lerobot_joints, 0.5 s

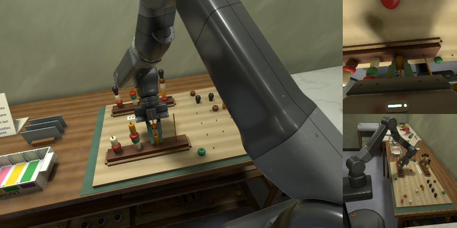R joints -27 55 73 16 78 25, 484 210 67, -50 5 -87, -10 -100 0, 19. Torso joints 472. Base. Camera 16 243 533, 77 -16 -61, -27 -96 -9
{"j1.pos": -26.6, "j2.pos": 55.1, "j3.pos": 73.2, "j4.pos": 15.9, "j5.pos": 78.0, "j6.pos": 25.4, "grip.pos": 17, "t1.pos": 472.5, "forward.pos": 0.0, "left.pos": 0.0, "turn_left.pos": 0.0}

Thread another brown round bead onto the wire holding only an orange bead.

{"j1.pos": -26.6, "j2.pos": 55.2, "j3.pos": 73.0, "j4.pos": 15.9, "j5.pos": 78.1, "j6.pos": 25.2, "grip.pos": 28, "t1.pos": 472.5, "forward.pos": -0.1, "left.pos": 0.0, "turn_left.pos": 0.0}
